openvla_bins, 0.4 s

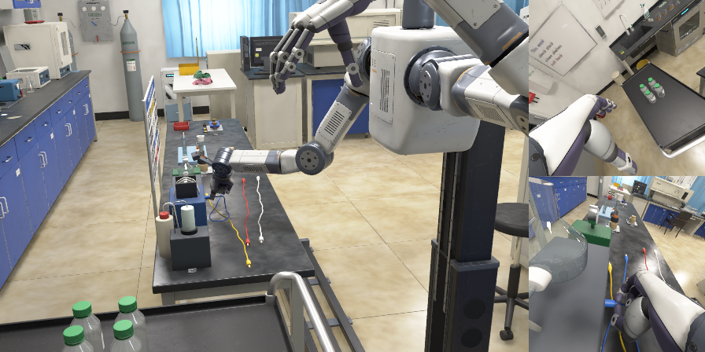R -190 84 1930, -31 88 35, 16 -31 94, 0, tips 14 39 107, 19 54 108, 7 45 63, -10 43 56, -22 42 51. L 79 -140 787, 3 95 31, 99 -7 11, 96, tips 15 12 123, 21 -106 124, 4 -106 125, -13 -107 122, -28 -104 102. Base. Camera 725, -3 -95 -32

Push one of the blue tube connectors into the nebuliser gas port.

135 128 129 127 118 124 1 128 128 128 128 127 128 128 128 128 128 128 128 128 128 128 128 128 128 128 128 128 255 128 128 128 128 128 128 128 128 128 128 128 128 128 128 128 128 128 128
